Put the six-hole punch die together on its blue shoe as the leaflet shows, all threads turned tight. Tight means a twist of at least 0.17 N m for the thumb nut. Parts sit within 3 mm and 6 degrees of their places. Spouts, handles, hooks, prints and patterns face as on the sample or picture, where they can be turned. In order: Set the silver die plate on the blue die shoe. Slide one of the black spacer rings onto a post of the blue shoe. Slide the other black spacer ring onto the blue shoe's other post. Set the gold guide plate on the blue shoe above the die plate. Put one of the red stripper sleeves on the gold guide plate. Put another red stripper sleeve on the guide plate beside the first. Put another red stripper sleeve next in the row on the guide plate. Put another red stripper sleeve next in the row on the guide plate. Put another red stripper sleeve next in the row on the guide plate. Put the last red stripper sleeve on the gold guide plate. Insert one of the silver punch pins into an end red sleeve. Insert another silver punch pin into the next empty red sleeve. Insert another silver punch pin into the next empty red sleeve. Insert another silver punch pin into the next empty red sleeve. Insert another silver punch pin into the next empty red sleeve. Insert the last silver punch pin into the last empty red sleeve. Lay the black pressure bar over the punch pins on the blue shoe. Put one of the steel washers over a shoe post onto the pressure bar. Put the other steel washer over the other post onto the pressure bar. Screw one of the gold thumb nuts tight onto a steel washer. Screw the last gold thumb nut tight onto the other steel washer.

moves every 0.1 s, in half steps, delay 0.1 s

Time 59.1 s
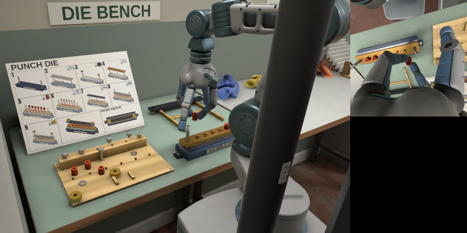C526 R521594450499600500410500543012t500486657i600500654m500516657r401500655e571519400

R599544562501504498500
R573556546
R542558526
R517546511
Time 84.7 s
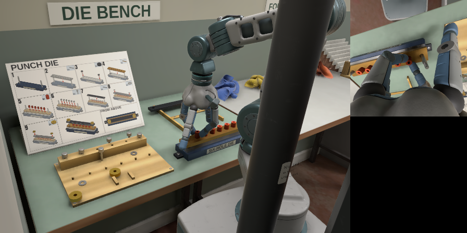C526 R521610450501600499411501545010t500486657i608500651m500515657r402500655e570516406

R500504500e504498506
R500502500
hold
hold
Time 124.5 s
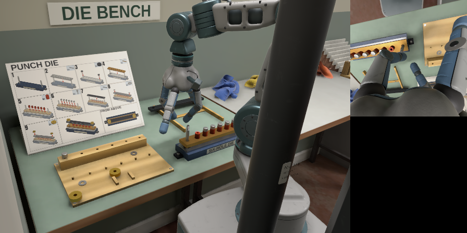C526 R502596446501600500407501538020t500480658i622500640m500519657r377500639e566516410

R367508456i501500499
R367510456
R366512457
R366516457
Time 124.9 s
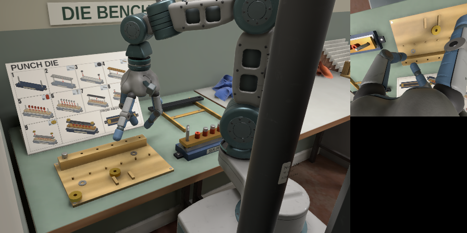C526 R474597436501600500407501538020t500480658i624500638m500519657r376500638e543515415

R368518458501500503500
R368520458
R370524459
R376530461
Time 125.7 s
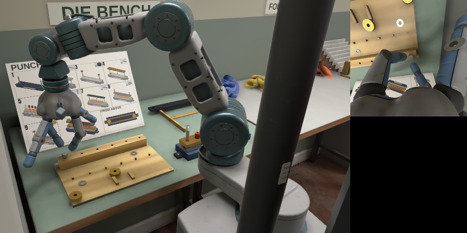C526 R427608421501600500407501537020t500480658i624500638m500519657r376500638e497524411

R499534502
R501518503
hold
hold
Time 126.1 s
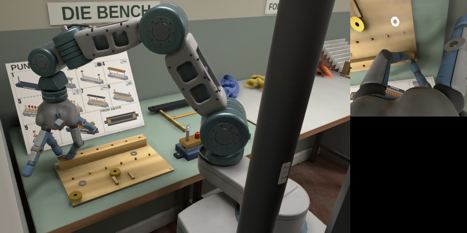C526 R427614421500600500407500538020t500480658i624500638m500519657r376500638e494526411

hold
Rt500505500m500496500
hold
Rt500506500m500496501
Rt500506500m500496500
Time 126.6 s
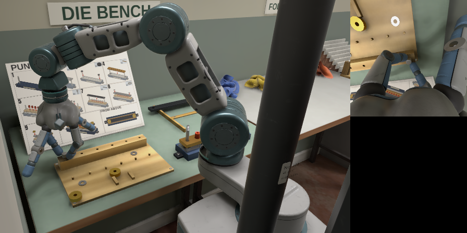C526 R427614421500600500407500537014t500484658i624500638m500517657r376500638e495526411

Rt500503498m500496498
Rt500505496i497500502m500491494r503500502
Rt500507495i493500506m500487492r507500506
hold
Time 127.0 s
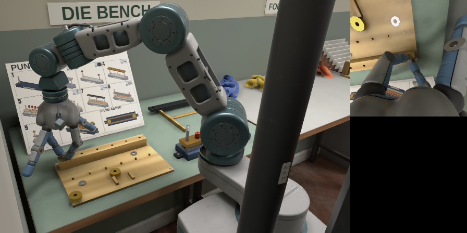C526 R427614421500600500407500537011t500486657i623500639m500516657r377500639e495526411

R500494500i493500505m500489494r507500505
R500486500i493500505r507500505
R500464500i493500505r507500505
R500438500i493500505r507500505
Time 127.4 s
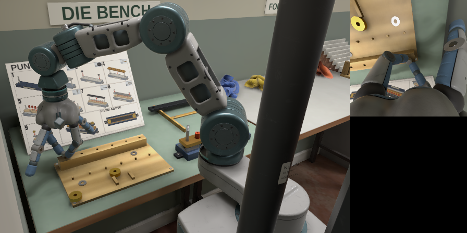C526 R427613421500600500407500537010t500486657i614500646m500515657r386500646e495526411

R511428504i493500505r507500505
R531440509i493500504r507500504
R561454520500502500500i493500504r507500504
R594462528500504500500
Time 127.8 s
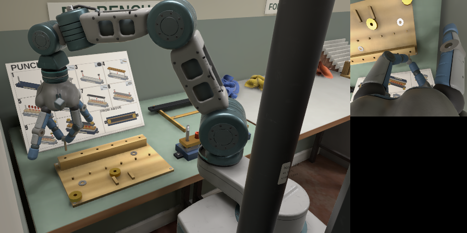C526 R429600422500600500407500538010t500486657i606500652m500515657r394500652e500523411

R618466537i494500503r505500503e612472520
R628470541499504497500e619476518
R632476542499504497500
R630478539
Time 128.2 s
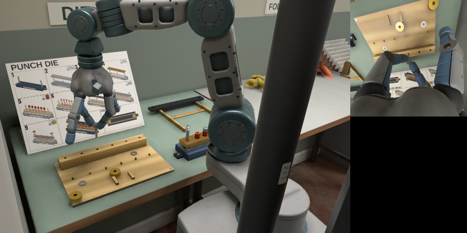C526 R452593429499600500408499540010t500486657i599500655m500515657r400500655e522517414

R632480540499502497500
R634484541499504497500
R634488541
R634490541501504498500
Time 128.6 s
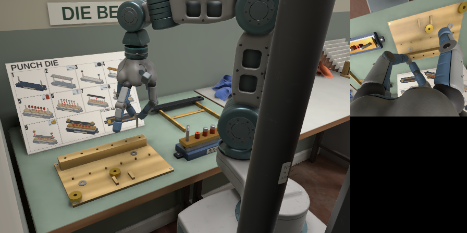C526 R479589437500600500409500542010t500486657i598500655m500515657r401500656e547515413

R634494543501504498500
R632500542499504497500
R618510537499504497500
R594522528
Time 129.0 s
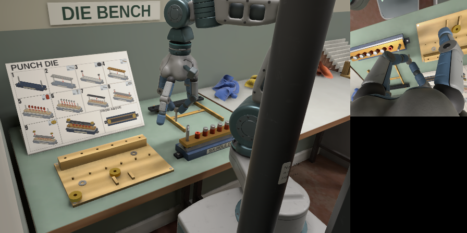C526 R507587445500600500410500544010t500486657i598500655m500515657r401500656e568517407

R560534518
R526544510
R505540504
R499526502
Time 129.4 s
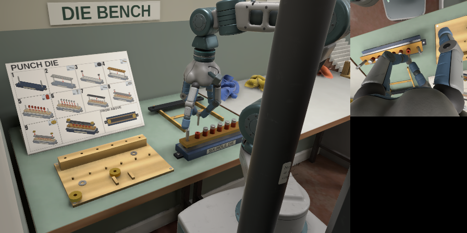C526 R521594450500600500411500545010t500486657i598500655m500515657r401500656e575517403

R500510500
hold
R498500499
hold
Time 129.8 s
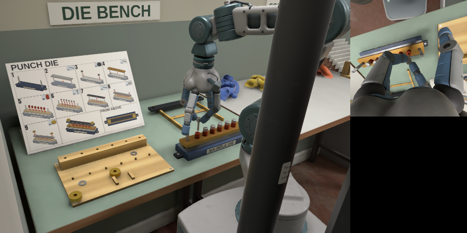C526 R521597450501600500411501545010t500486657i598500655m500515657r401500656e574517404

hold
R502504501
R502510501
R502512501
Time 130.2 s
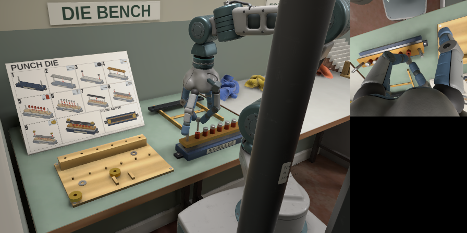C526 R521598450501600500411501545010t500486657i598500655m500515657r401500656e574517404

R500512500
R500516500
R500524500
R501530498
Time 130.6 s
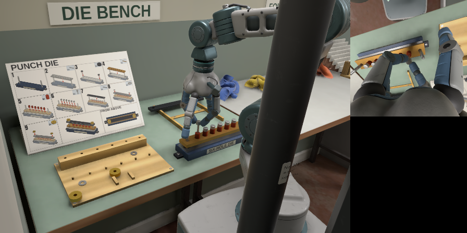C526 R521601450501600500411501545010t500486657i598500655m500515657r401500656e573517404

R500532500
R500526500
R500518500
hold
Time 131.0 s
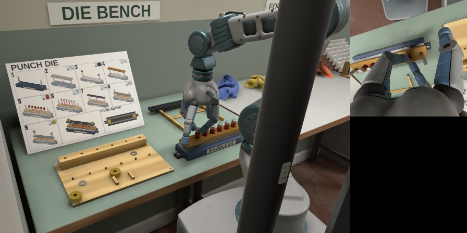C526 R521607450501600500411501545010t500486657i598500655m500515657r401500656e572516406

R500502500
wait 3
Rt500505498i499500501m500491496
Rt500488505i498500501m500508504r501500500
Rt500459508i497500501m500535509r503500501
Rt500435503i496500501m500565504r505500501
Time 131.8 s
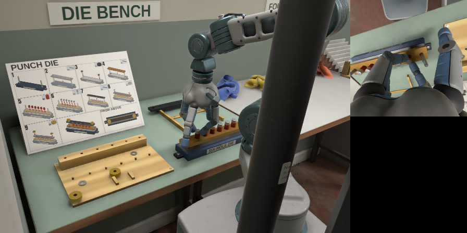C526 R521608450501600500411500545013t500484658i598500656m500516657r401500656e571516406

Rt500442497i497500501m500561499r504500502
Rt500470496m500544494
Rt500482494m500524493
Rt500490496m500512496r501500500
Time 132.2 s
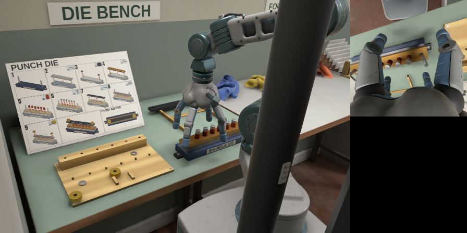C526 R521608450501600500411501545146t500416661i594500657m500581662r406500657e571516406

hold
R500496500t500508499i490500500m500492499r510500499
R500488500t500512500i488500500m500489500r512500500
R500474500t500512500i489500500m500489500r511500500
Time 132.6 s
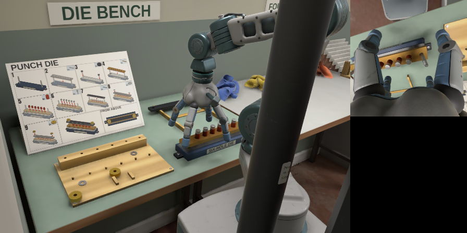C526 R521608450501600500411501545161t500410658i591500658m500591658r409500658e571516406

R501454503t500511500i489500500m500490500r511500500
R498446518t500511500i489500500m500490500r511500500
R492458546500496500500t500511500i489500500m500490500r511500500
R484476579500492500500t500511500i489500500m500490500r511500500
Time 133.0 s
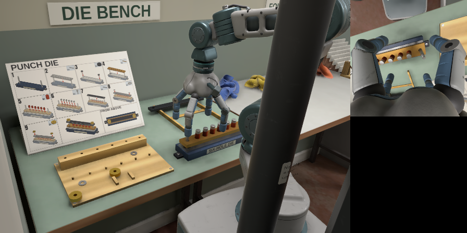C526 R521599451500600500411500545131t500426658i576500658m500576658r424500658e573517404

R479492609500490500500t500511500i489500500m500490500r511500500
R477502628500490500500t500511500i489500500m500490500r511500500
R474512635502488501500t500511500i489500500m500490500r511500500
R474518635502488501500t500512500i489500500m500490500r511500500
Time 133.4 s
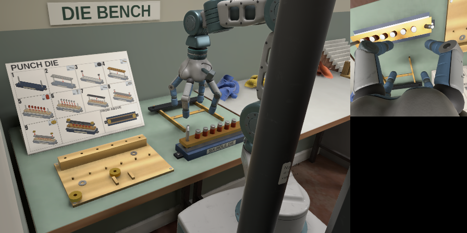C526 R518596468500600499408500540108t500439658i564500658m500566658r436500658e560515417

R475524633502488501500t500512500i489500500m500489500r511500500
R475528633502488501500t500512500i488500500m500488500r512500500
R475532633504488501500t500506499i488500499m500488499r512500499
R474534629504488501500t500506499i493500499m500487499r506500499
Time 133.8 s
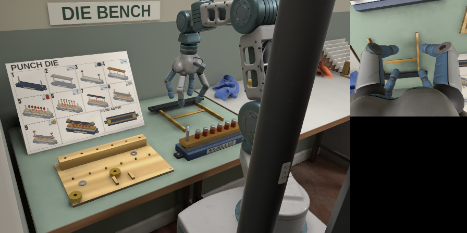C526 R512601500500600498405501531077t500456658i550500658m500552658r451500658e547521439

R474538624504488499500t500503500i494500500m500494500r506500500
R478542607504490499500i495500500m500495500r504500500
R483540577504494501500t500502500i495500499m500496499r505500499
R492532546502496501500t500501500i498500500m500498500r502500500
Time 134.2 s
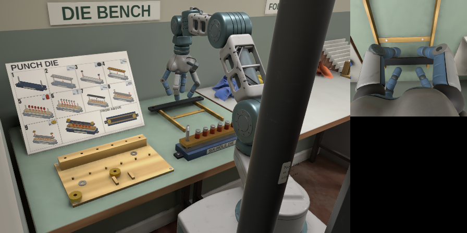C526 R507608525500600499403501523062t500461657i541500657m500541658r459500658e536536460

R495520519
R496512505
hold
hold
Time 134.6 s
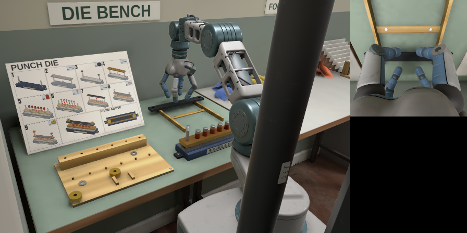C526 R506613531500600499402500521059t500462657i539500657m500539658r461500657e534542465

hold
R499508502
R499518502
R499532502
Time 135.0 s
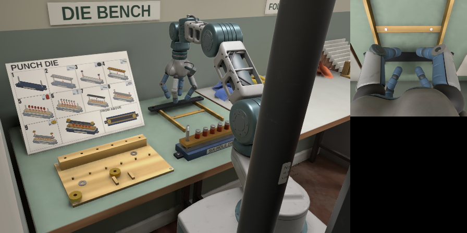C526 R506615531500600500402500521059t500462657i539500657m500539658r461500657e534542465

R500538500
R500530500
R500516500
hold
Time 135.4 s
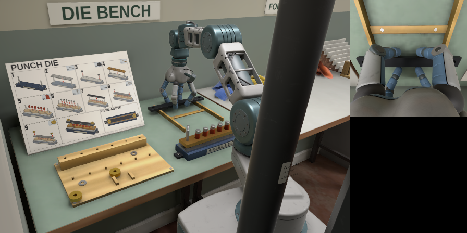C526 R506621531500600500402500521059t500462657i539500657m500539658r461500657e534543466

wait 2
Rt500505500i495500500m500494500r505500500
hold
Rt500505500i495500500m500494500r505500500
Rt500505500i495500500m500494500r505500500
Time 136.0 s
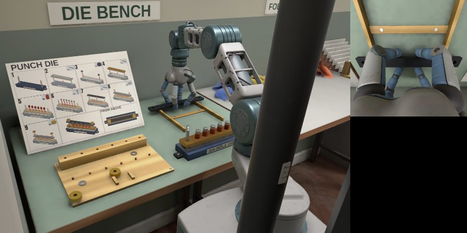C526 R506621531500600500402500521051t500465657i535500657m500535658r464500657e534544466

Rt500505500i495500500m500494500r505500500
Rt500499500i495500500m500499500r505500500
Rt500504498i494500498m500493497r506500498
Rt500511495i484500493m500483492r516500493
Rt500518493i475500488m500474488r525500488
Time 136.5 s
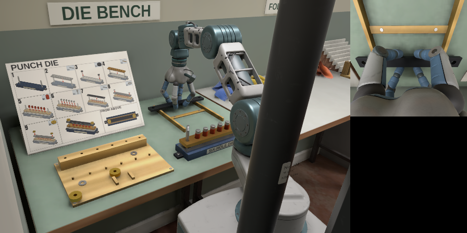C526 R506621531500600500402500521043t500469657i531500658m500531658r469500658e534544466

Rt500518492i474500487m500473487r526500487
R500494500t500517493
R500486500
R503472492
R508458477
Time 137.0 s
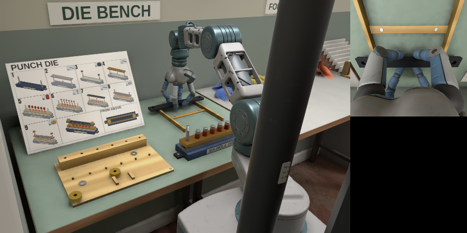C526 R506621531500600500402500521040t500471656i530500657m500529657r471500657e534543466

R520452456e533452463
R530448436
R538452420
R536458413
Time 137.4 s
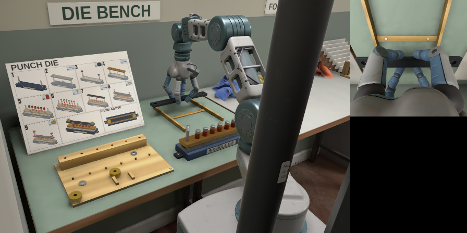C526 R509612523500600500402500521040t500471656i530500657m500529657r471500657e539534458

R536462413
R540464415
R541466413
R539468412
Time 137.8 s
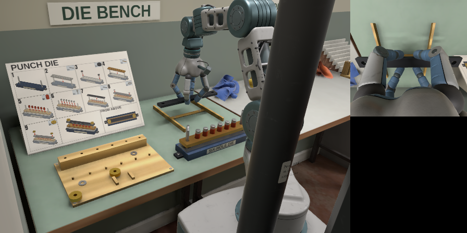C526 R517605505500600501402500521040t500471656i530500657m500529657r471500657e549522443

R539470412
R539472412
R539472410
R539474410
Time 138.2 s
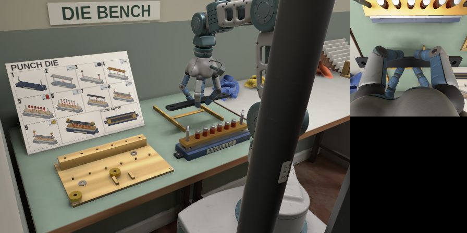C526 R525599487500600501402500521040t500471656i530500657m500529657r471500657e560516426

R539478410
R539484410
R535492423
R525502443
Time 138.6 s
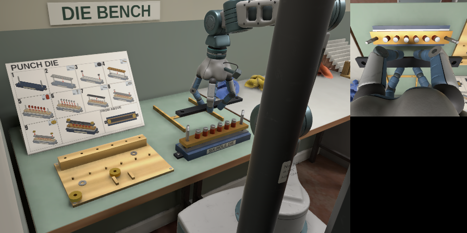C526 R533596468500600501402500521040t500471656i530500657m500529657r471500657e572515409

R514508467
R505508487
R501504496
R500500500
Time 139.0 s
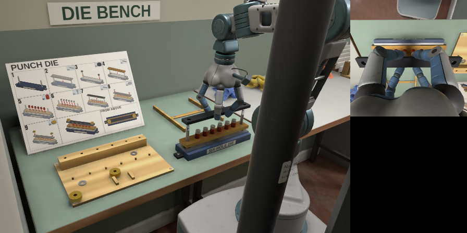C526 R537597460500600500402500521040t500471656i530500657m500529657r471500657e577516402

hold
hold
R500502500
R500508500499500502500
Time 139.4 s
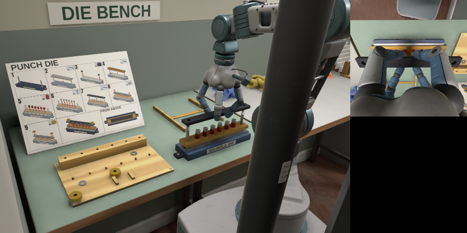C526 R537598460500600500402500521040t500471656i530500657m500529657r471500657e577516403

R500510500
R500508500
R500514500
R500520500
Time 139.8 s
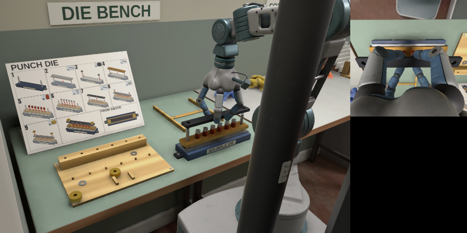C526 R537600460499600499402499521040t500471656i530500657m500529657r471500657e577516403

R500522500
R500518500
R501514498
R500508500
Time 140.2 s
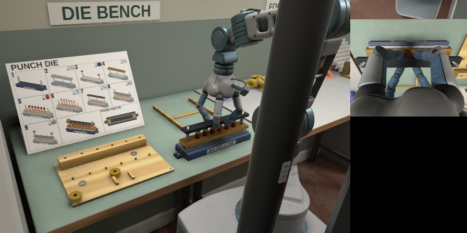C526 R537606460499600499402500521040t500471656i530500657m500529657r471500657e576515405

hold
hold
hold
R500502500t500514494i474500487m500475489
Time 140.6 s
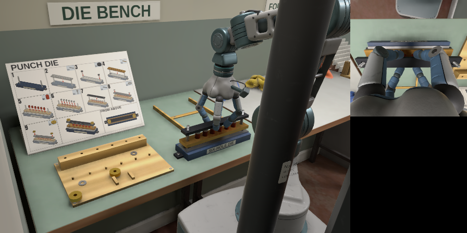C526 R537606460499600500402500521040t500471656i530500657m500529657r471500657e575515405

Rt500510497i488500496m500481492r511500497
Rt500492504i515500506m500504504r485500506
Rt500464507i561500501m500531506r439500501
Rt500444502i588500484m500557502r412500484
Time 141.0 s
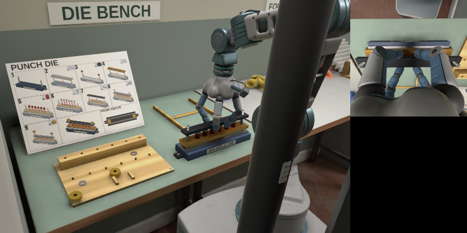C526 R537606460499600500402499521047t500466659i537500660m500532659r463500660e575515405

Rt500454498i573500478r427500477
Rt500474495m500532495r460500479
Rt500488496i516500488m500518495r484500488
Ri507500494m500510497
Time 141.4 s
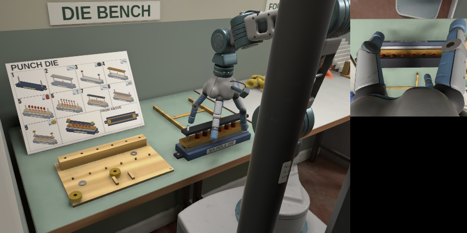C526 R537607460499600499402499521156t500411659i619500643m500586660r381500642e575515405

Rt500499499m500502498r496500497
R500494500t500512500m500490499
R498484499
R489476496500498500500t500511499m500489499
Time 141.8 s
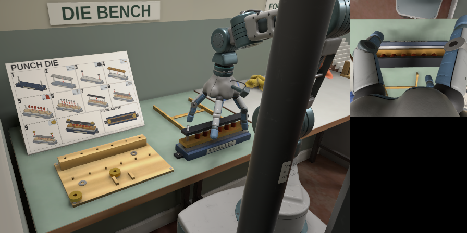C526 R537606460499600499402499521151t500416658i624500639m500586658r376500638e575515405

R476470491500494500500t500510500m500489500
R445470482500486500500t500511500m500488500
R412476472500480500500t500512500m500488500
R387484465501474498500t500511500m500488500
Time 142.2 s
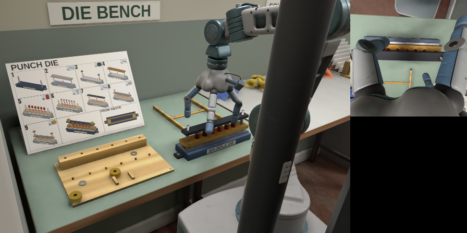C526 R529600458499600500401499514124t500429658i624500639m500572658r376500638e575516404

R378490462500472500500t500511500m500488500
R375494458500472500500t500512500m500488500
R375500458500470500500t500512500m500488500
R374504460500470500500t500512500m500488500
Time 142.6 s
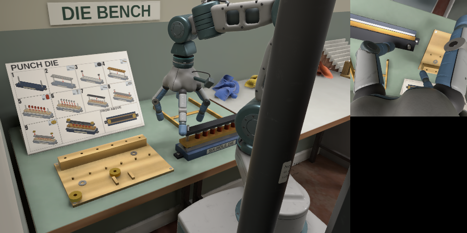C526 R503598450501600500400501494095t500445658i624500639m500558658r376500638e564515411

R374510460499470502500t500512500m500488500
R388516463499474502500t500513500m500488500
R405520467499478502500t500513500m500488500
R437526479501486503500t500513500m500487500
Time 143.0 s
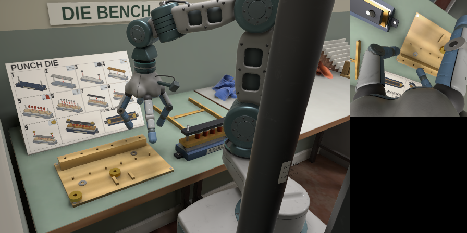C526 R478600441501600500403501474064t500461658i624500639m500543658r376500638e545514416

R467532490501492503500t500513500m500487500
R490526498t500513500m500487500
R500516500t500513500m500487500
R502506501t500506500m500487500
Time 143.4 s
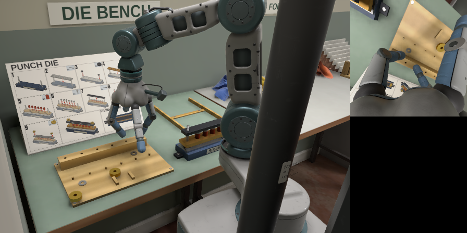C526 R472606439500600500405500469032t500477658i624500639m500528658r376500638e536515418

Rt500502499m500494499
Rt500508497i499500501m500491496r501500501
Rt500502499i500500499m500497499r501500500
Rt500507497i499500501m500489495r502500502
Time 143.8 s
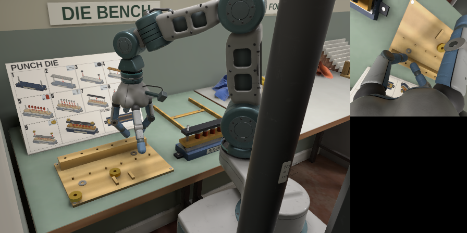C526 R472606439500600500405500469012t500486656i623500639m500517656r376500638e536515418

R500502500t500510494i494500505m500482490r506500505
R500510500t500514492m500478487r507500506e499504508
R500524500t500494504i499500501m500509505r501500501
R501546503t500493504i504500497m500509505r496500497
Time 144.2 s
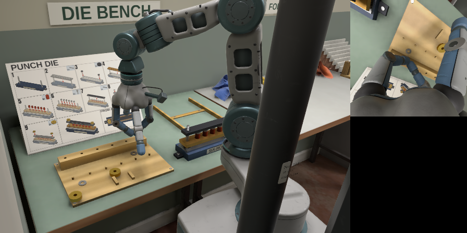C526 R472608439500600500405500469000t500492653i619500643m500506651r382500643e536516418

R500562500t500493504i505500495m500509506r494500495
R500560500m500504503
R502546501
R500526500
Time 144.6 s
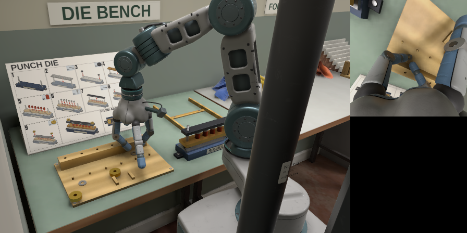C526 R472619440500600500405500469013t500484658i623500639m500516657r377500639e531517420

R500510500
hold
R500502500
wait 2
Rt500505500m500495500
hold
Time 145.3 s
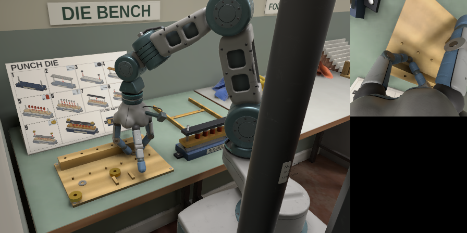C526 R472622440500600500405500469012t500484658i624500638m500516657r376500638e530517421

Rt500505500m500495500
Rt500505500m500495500
Rt500505500m500495500
Rt500501499m500498499
